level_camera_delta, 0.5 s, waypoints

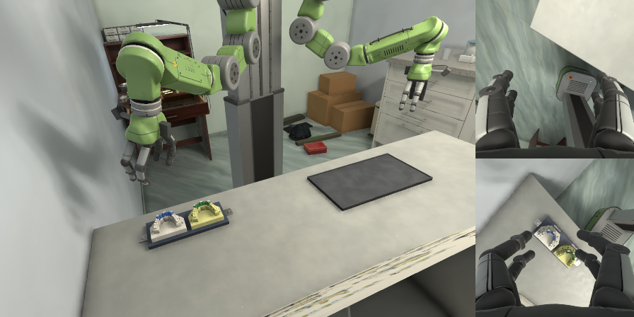R -230 322 531, -19 98 8, 36 0 93, 70, tips 18 -43 145, 18 43 145, -18 43 145, -18 -43 145. L 661 382 1009, 0 100 0, -66 0 -75, 126, tips 18 74 147, 18 -74 147, -18 -74 147, -18 74 147. Base. Camera 504, -4 50 86, 100 7 0

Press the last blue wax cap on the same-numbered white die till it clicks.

done
